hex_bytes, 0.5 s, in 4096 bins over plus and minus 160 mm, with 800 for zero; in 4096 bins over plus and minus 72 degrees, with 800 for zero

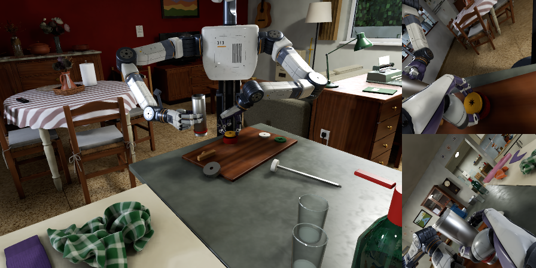R -22 348 1072, 100 0 9, 9 0 -100, 46, tips 15 16 124, 23 78 125, 5 78 126, -10 43 56, -22 42 51. L 113 458 1147, 0 100 -2, 91 0 -42, 46, tips 15 -14 124, 24 -75 125, 6 -74 125, -10 -43 56, -22 -42 51. Base. Camera 519, -1 37 93, 100 4 0

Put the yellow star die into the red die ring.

800800800800800800ABE800800800800800800800800800800800800800800800802804851800800800AD9800800800800800800800800800800800800800800800800800800
